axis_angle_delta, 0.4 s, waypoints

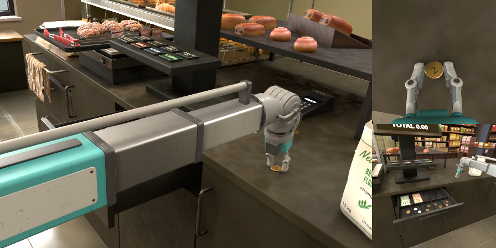R 220 -832 1014, 12 -27 -96, -92 -39 0, 28. Camera -363 -195 1499, 78 -47 -42, -49 -87 6

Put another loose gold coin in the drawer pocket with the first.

position: -0.2 0.4 0.5; rotation: -0.89 -0.45 0.00 4.9; gripper: 2.3
